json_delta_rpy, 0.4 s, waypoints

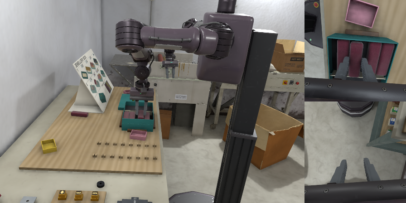R 360 -636 72, -16 25 -96, 84 55 0, 38. L 375 81 89, 1 -1 -100, 96 27 0, 28. Base. Camera 85 1108 592, 21 -90 -38, -97 -25 6

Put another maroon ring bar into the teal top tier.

{"right": {"position": {"x": -0.5, "y": 0.5, "z": 0.4}}, "left": {"position": {"x": -14.0, "y": -1.2, "z": -3.1}, "grip": 0.22}, "base": {"forward": -0.1, "left": -0.2, "turn_left": 0.0}}
